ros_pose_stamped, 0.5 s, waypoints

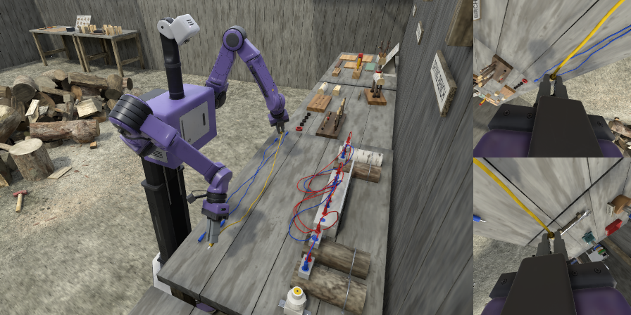R 418 -350 145, 13 -51 -85, 86 -36 35, 12. L 363 415 186, 1 43 -90, -80 -54 -27, 12. Base. Camera 821 -894 883, -41 74 -53, 88 47 -2
right_pose: {position: {x: 0.4179, y: -0.3495, z: 0.1453}, orientation: {x: 0.821, y: 0.500, z: -0.079, w: 0.264}}
right_gripper: {position: 0.0115}
left_pose: {position: {x: 0.3632, y: 0.4147, z: 0.1860}, orientation: {x: -0.872, y: 0.436, z: 0.095, w: 0.201}}
left_gripper: {position: 0.0115}
base: {forward: 0.0000, left: 0.0000, turn_left: 0.000}

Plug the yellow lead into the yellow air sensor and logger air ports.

right_pose: {position: {x: 0.5209, y: -0.3614, z: 0.1633}, orientation: {x: 0.938, y: 0.281, z: 0.102, w: 0.173}}
right_gripper: {position: 0.0000}
left_pose: {position: {x: 0.4978, y: 0.3136, z: 0.2014}, orientation: {x: -0.953, y: 0.266, z: -0.100, w: 0.109}}
left_gripper: {position: 0.0003}
